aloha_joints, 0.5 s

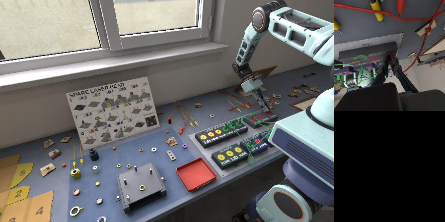R joints 7 71 -17 78 -6 75 -25, 363 -209 56, -73 -14 -67, 17 -98 2, 10. Torso joints 453. Base. Camera -118 592 587, 76 -32 -57, -41 -91 -4
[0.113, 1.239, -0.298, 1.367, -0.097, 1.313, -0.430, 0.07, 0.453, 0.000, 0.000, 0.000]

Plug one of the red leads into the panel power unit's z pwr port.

[0.114, 1.228, -0.297, 1.383, -0.096, 1.296, -0.430, 0.00, 0.452, 0.000, 0.000, 0.000]
